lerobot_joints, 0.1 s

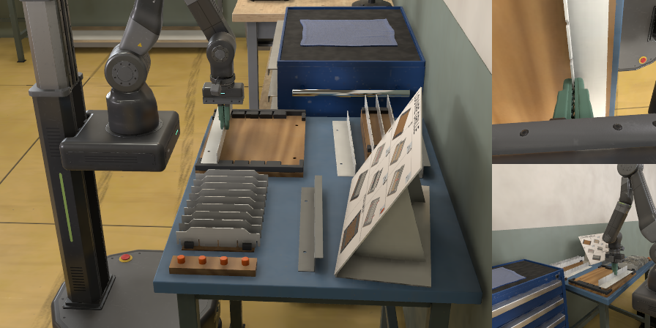R joints -7 27 126 5 27 92, 331 -24 62, 0 4 -100, -100 0 0, 2. Torso joints 464. Base. Camera 584 -1817 853, -10 89 -45, 100 9 -3
{"j1.pos": -6.6, "j2.pos": 26.8, "j3.pos": 125.8, "j4.pos": 5.3, "j5.pos": 27.5, "j6.pos": 91.8, "grip.pos": 1, "t1.pos": 464.2, "forward.pos": 0.0, "left.pos": 0.0, "turn_left.pos": 0.0}

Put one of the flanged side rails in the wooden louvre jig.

{"j1.pos": -6.2, "j2.pos": 27.5, "j3.pos": 125.9, "j4.pos": 5.0, "j5.pos": 26.7, "j6.pos": 91.7, "grip.pos": 0, "t1.pos": 464.2, "forward.pos": 0.1, "left.pos": -0.2, "turn_left.pos": 0.0}
